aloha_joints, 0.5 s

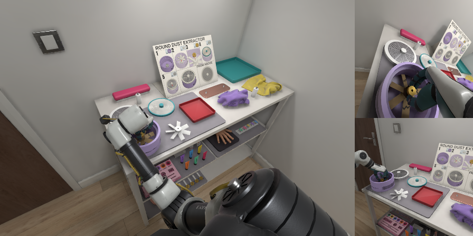R joints 21 3 104 -22 -94 39, 499 -316 866, 1 1 -100, 70 -72 0, 24, tips 15 27 124, 24 66 125, 6 66 125, -10 40 65, -21 39 59. Torso joints 321. Base. Head -47 42. Camera 75 -64 1425, 47 -54 -69, -73 -68 4
[0.362, 0.050, 1.819, -0.391, -1.636, 0.674, 0.25, 0.015, 0.027, 0.124, 0.024, 0.066, 0.125, 0.006, 0.066, 0.125, -0.010, 0.040, 0.065, -0.021, 0.039, 0.059, 0.321, 0.000, 0.000, 0.000, -0.817, 0.728]

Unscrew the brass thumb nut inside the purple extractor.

[0.409, -0.007, 1.732, -0.548, -1.689, 0.826, 0.04, 0.016, 0.040, 0.121, 0.023, 0.059, 0.124, 0.006, 0.059, 0.123, -0.010, 0.040, 0.064, -0.021, 0.039, 0.058, 0.321, 0.000, 0.000, 0.000, -0.814, 0.728]
